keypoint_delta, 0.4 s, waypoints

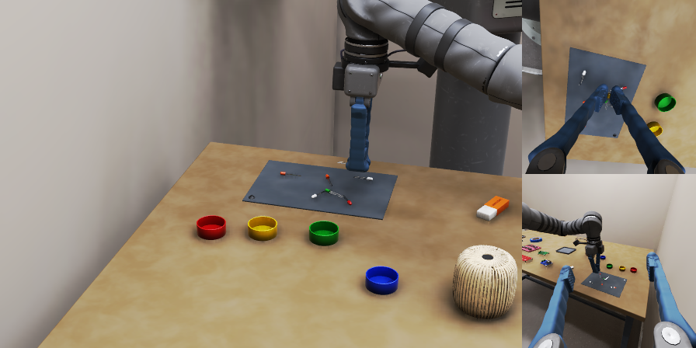R 41 348 1521, 12 7 -99, -97 -20 -13, 124. L 144 578 1191, -3 100 -6, -22 -7 -97, 5. Camera 1487, 0 45 89, 100 1 0

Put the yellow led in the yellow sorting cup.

L467490484466488468497498458
